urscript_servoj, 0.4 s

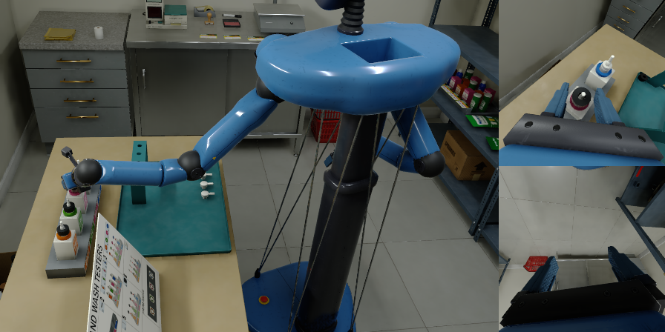R joints -4 -60 143 -3 -52 6, 211 -215 18, 52 0 -85, 0 100 0, 94. L joints 89 42 64 48 -91 111, 255 837 160, 74 16 -65, 21 -98 0, 48. Torso joints 683. Base. Camera -1100 924 1160, 71 -39 -58, -43 -90 7
servoj([-0.0773, -1.0500, 2.4976, -0.0550, -0.9015, 0.1000]) # right
rq_move(0) # right
servoj([1.5554, 0.7356, 1.1174, 0.8341, -1.5893, 1.9357]) # left
rq_move(124) # left
set_torso([0.683])
set_base([0.000, 0.000, 0.0000])

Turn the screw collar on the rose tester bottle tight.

servoj([-0.0725, -1.0475, 2.4970, -0.0516, -0.9039, 0.0938]) # right
servoj([1.5116, 0.7756, 1.1112, 0.6787, -1.6505, 1.9770]) # left
set_base([0.000, 0.000, -0.0002])
